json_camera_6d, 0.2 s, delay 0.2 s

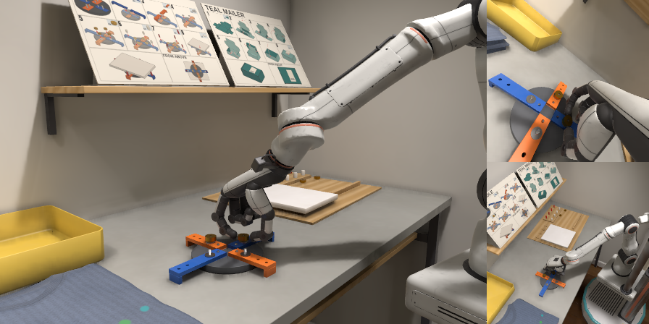R 2 178 899, 1 98 18, -74 -11 66, 14, tips 15 41 154, 34 89 157, 9 62 104, -14 59 94, -30 57 84. Base. Camera 358, 0 -98 -18
{"arm": {"position": [0.002, 0.178, 0.899], "rotation": [-0.671, 0.137, -0.729, -0.742, -0.112, 0.661], "gripper": 0.014, "thumb": [0.015, 0.041, 0.154], "index": [0.034, 0.089, 0.157], "middle": [0.009, 0.062, 0.104], "ring": [-0.014, 0.059, 0.094], "little": [-0.030, 0.057, 0.084]}, "base": [0.000, 0.000, 0.000]}

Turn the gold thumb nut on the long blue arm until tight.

{"arm": {"position": [0.002, 0.178, 0.899], "rotation": [-0.671, 0.137, -0.729, -0.741, -0.112, 0.662], "gripper": 0.000, "thumb": [0.012, 0.053, 0.154], "index": [0.037, 0.078, 0.155], "middle": [0.009, 0.062, 0.103], "ring": [-0.014, 0.059, 0.093], "little": [-0.030, 0.057, 0.084]}, "base": [0.000, 0.000, 0.000]}
